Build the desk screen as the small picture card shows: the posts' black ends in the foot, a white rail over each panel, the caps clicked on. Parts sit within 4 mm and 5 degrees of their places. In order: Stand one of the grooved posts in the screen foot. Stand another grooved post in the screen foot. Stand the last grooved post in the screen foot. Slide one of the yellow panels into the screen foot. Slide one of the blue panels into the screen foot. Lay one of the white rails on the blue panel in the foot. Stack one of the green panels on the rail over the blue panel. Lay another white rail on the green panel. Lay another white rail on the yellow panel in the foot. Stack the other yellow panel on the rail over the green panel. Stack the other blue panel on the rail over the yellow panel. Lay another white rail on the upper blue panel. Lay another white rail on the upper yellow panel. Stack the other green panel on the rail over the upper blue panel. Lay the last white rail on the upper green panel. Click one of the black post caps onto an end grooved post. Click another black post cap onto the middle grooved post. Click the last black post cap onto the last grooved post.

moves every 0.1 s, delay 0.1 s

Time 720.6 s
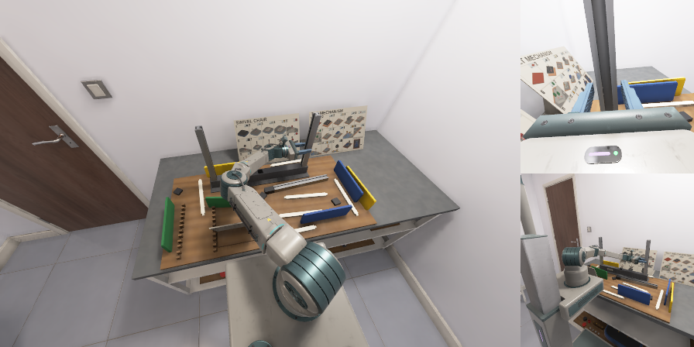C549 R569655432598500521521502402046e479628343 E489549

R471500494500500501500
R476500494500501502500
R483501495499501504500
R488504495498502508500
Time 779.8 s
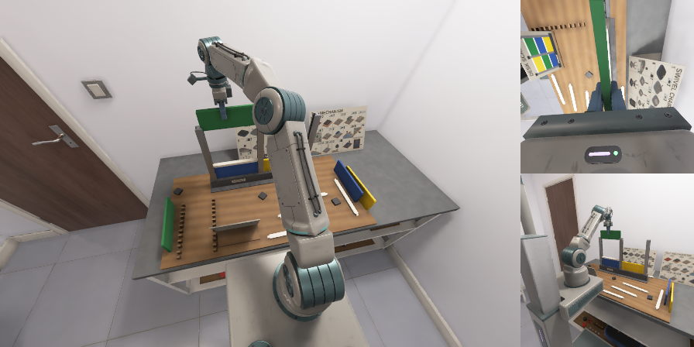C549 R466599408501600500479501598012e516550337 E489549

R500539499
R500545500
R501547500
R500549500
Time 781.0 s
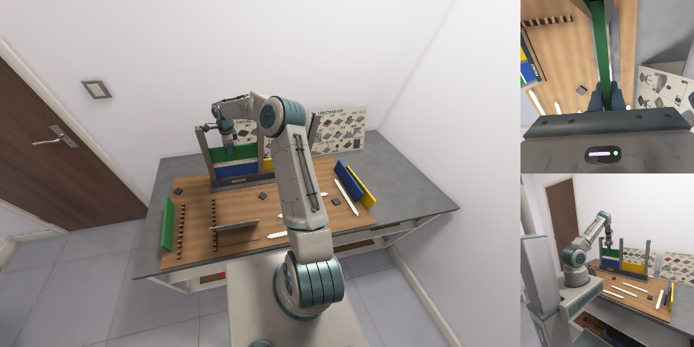C549 R466648408501600500479501598012e519559346 E489549

R500508500
R500503500
hold
hold
R501502500500500500516
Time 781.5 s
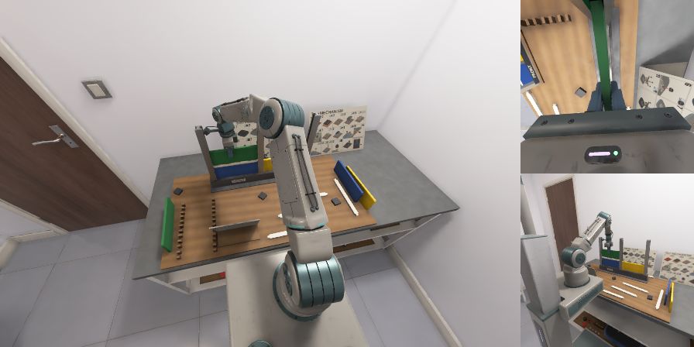C549 R465650408501600500479500598012e518560346 E489549

hold
hold
hold
hold
hold
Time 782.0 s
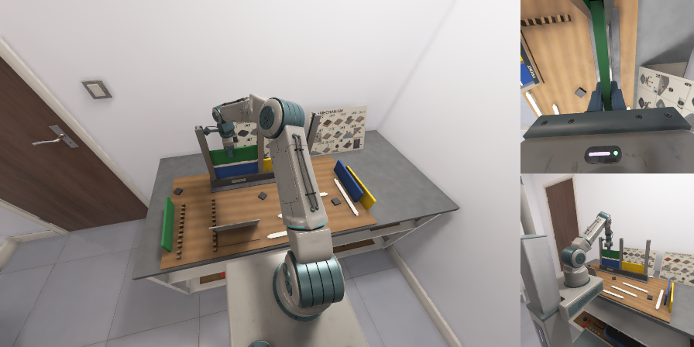C549 R466651408501600500479500598028e518560346 E489549

hold
hold
R500498500
R500494500
R500487500
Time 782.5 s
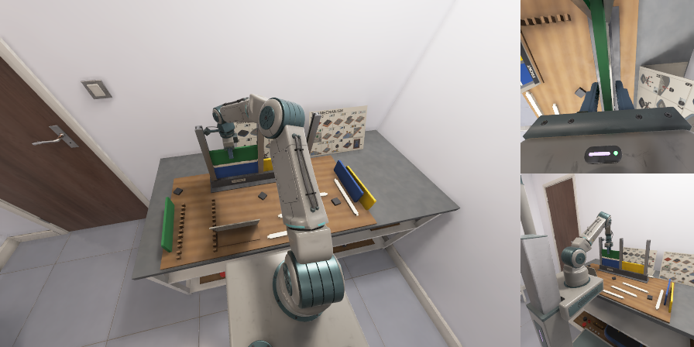C549 R466650408501600500479500598028e518560346 E489549

R500475500
R500465500
R500461500
R500463500
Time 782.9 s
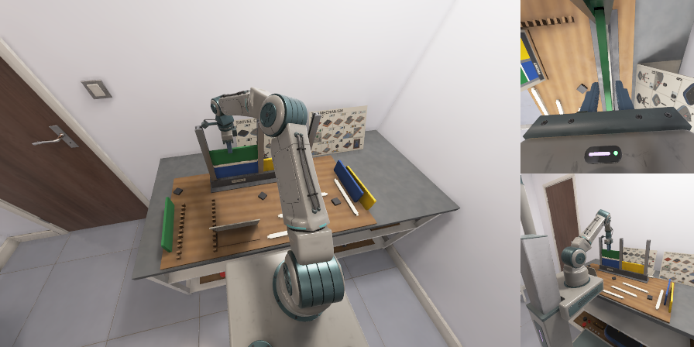C549 R466637408501600500479500598028e519555343 E489549

R503469501500500499500
R506473503500500498500
R514470508500499497500
R522465512501499497506
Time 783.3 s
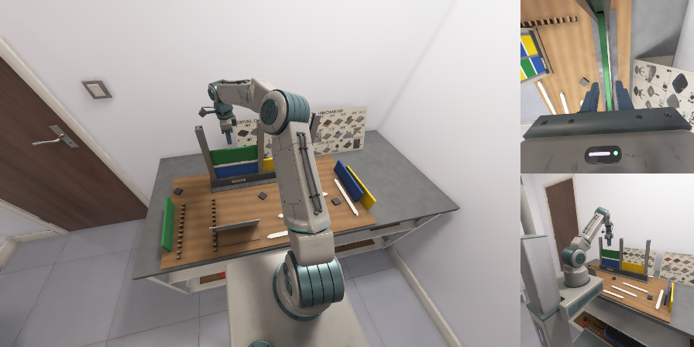C549 R468625410503600500479501598028e519553341 E489549

R530460516501499496500
R535458518501499495500
R538461520501499495500
R541465521501499495500
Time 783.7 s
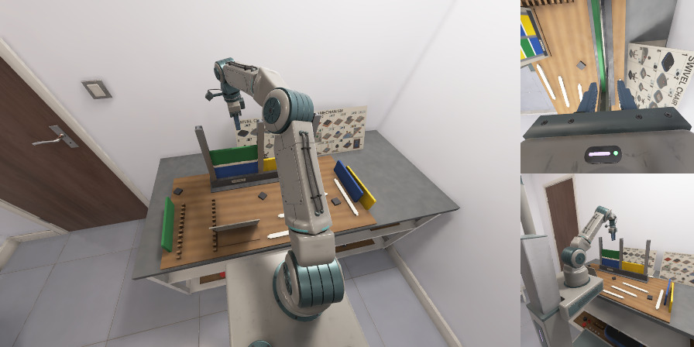C549 R482608417509600502477500597034e521552340 E489549

R545471522501499495500
R548478523501499496500
R549489523501500496500
R549499522501500496500
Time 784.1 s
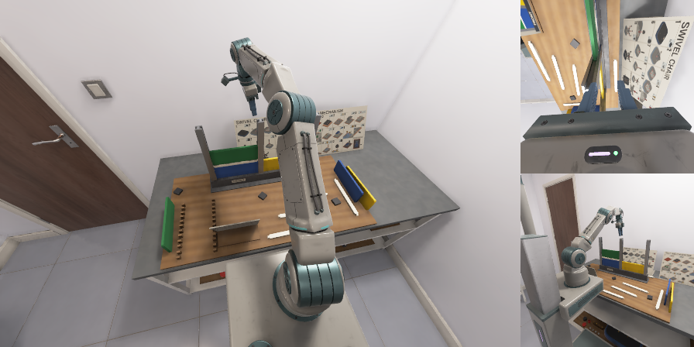C549 R500599427514599504476500597034e524556344 E489549

R547512523501499496500
R544522523501498496500
R540532522501498496500
R536538520501498497500
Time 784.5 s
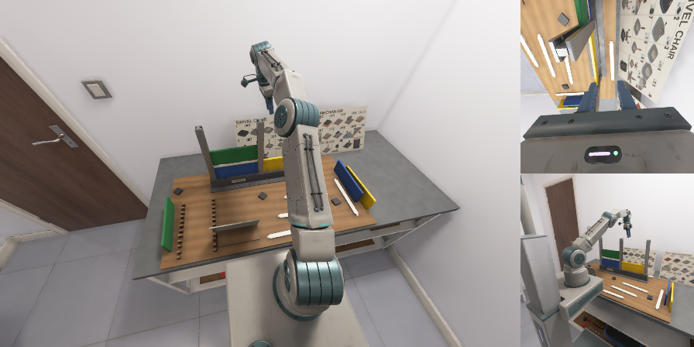C549 R519606436520598505474500597034e530563349 E489549

R533544517
R531546516500500500500
R530547514500501501500e519523511
R527549512500502502500e519524512
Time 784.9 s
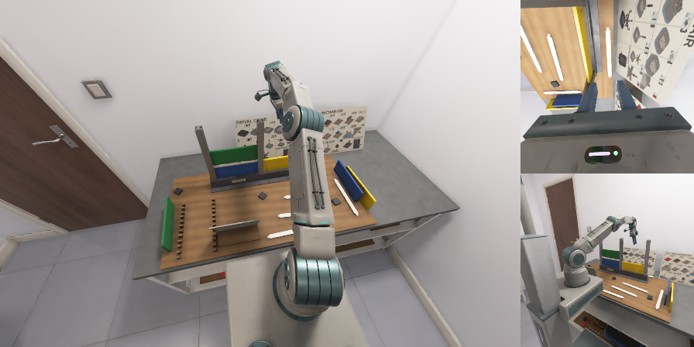C549 R532625443520598505474500597034e536571354 E489549

R523551510500502502500e517524510
R519553508500502502500
R513555505500501502500
R508556503
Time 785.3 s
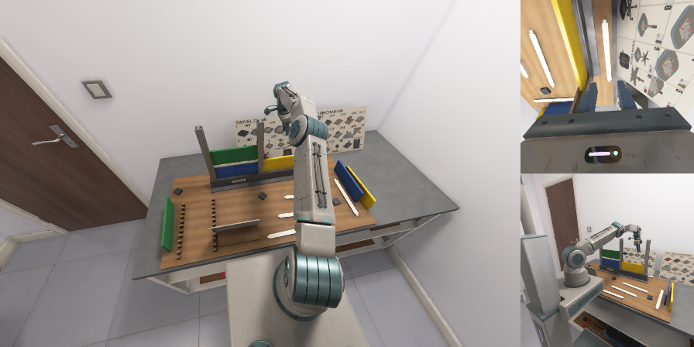C549 R540647447518598504476500597034e542581358 E489549

R503557501500500501500
R501557501
R500555500
R500551500
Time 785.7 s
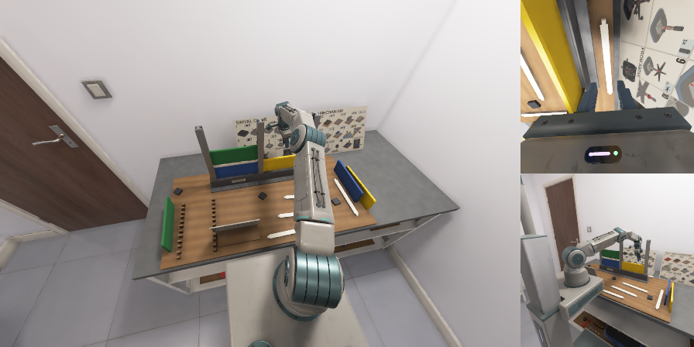C549 R541671447517599504477500597034e543592361 E489549

R500543500
R500534500
R500523500
R500514500
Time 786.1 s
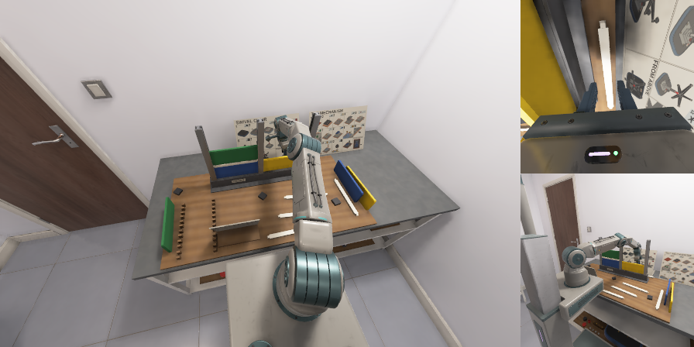C549 R541686447517599504476500597034e543601362 E489549

R500506501
hold
hold
hold
hold
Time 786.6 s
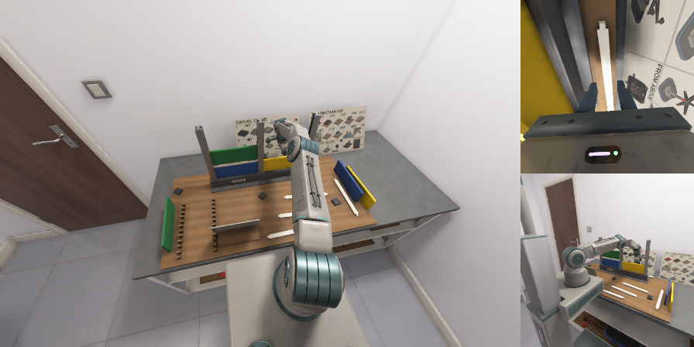C549 R541687448517598504476500597034e542602362 E489549

R500504500
R500510499
R499520499
R499527500
R499530500499501499500
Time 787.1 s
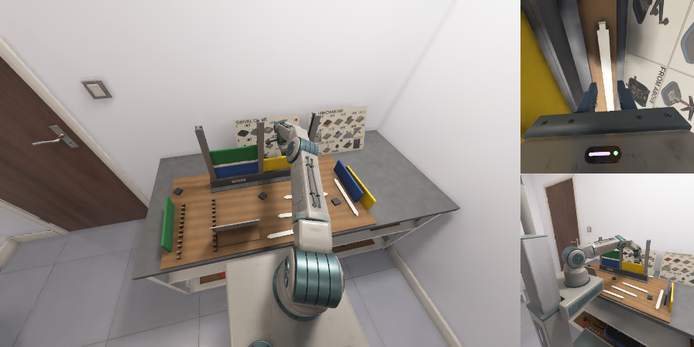C549 R541693448517599504476500597034e542608363 E489549

R500527500
R500523499500500500500
R500517500
R500511500
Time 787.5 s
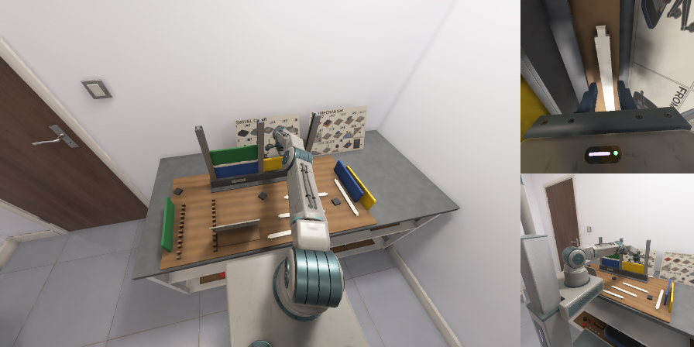C549 R540703448517598503477501597034e539617363 E489549

R500507500
R500503500
hold
hold
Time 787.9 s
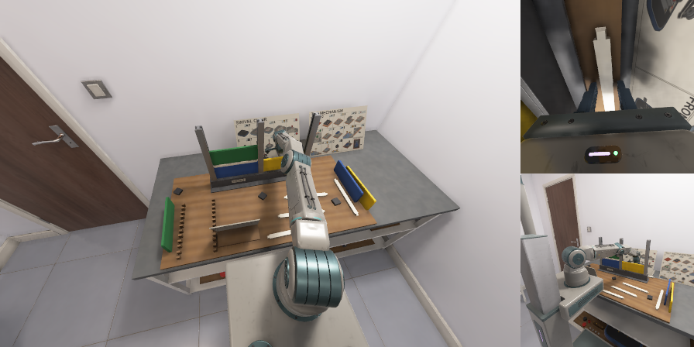C549 R540706448517598503477501597034e539619363 E489549

R500500500500500500466
hold
hold
hold
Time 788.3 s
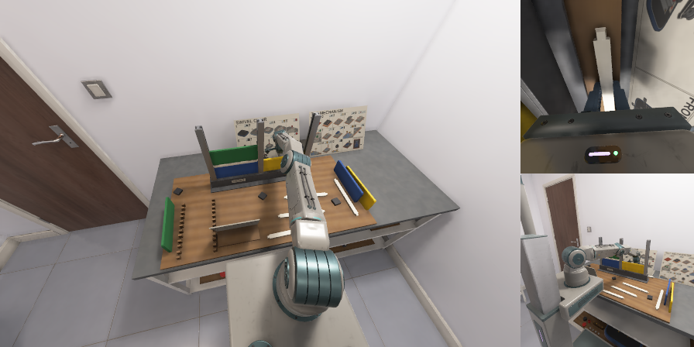C549 R540706448517598504477501597019e539620363 E489549

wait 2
R500496500
R500490500
R501480500
R500472500
R500461500
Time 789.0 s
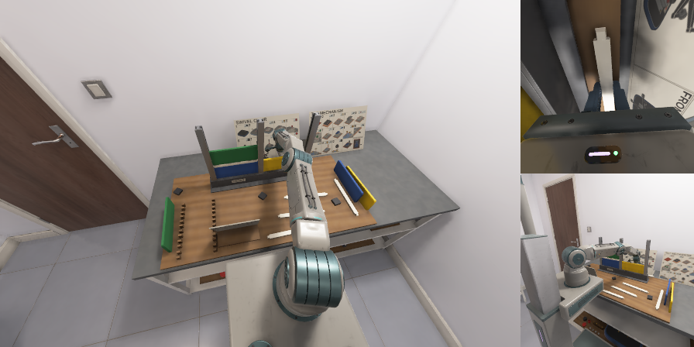C549 R540701448517598504477500597019e540612363 E489549

R500453499
R501446499
R500444500
R499443500
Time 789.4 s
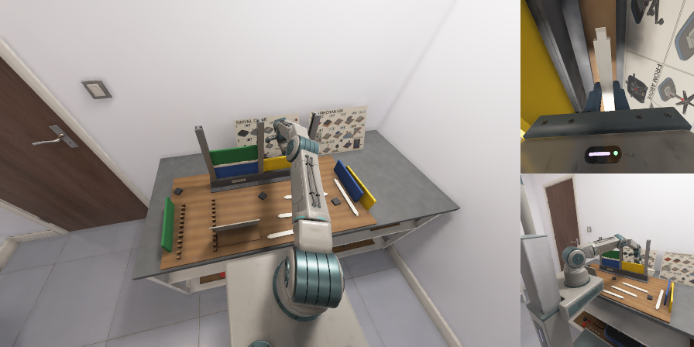C549 R541681447517598504477500597019e542596362 E489549

R499444500e503472494
R500447500
R499452500
R493456497
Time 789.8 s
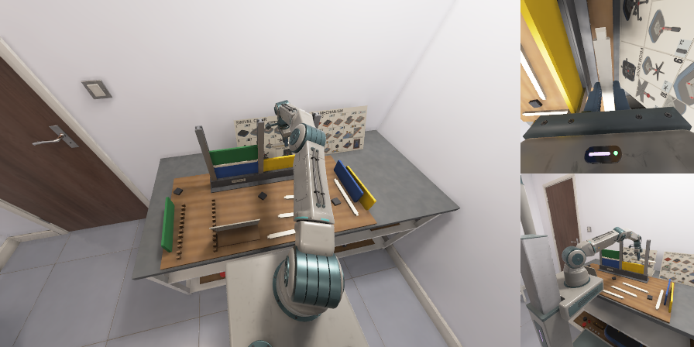C549 R540659447517598504477500597019e543585359 E489549

R485457494
R477455491
R471454490500500499500
R467455488
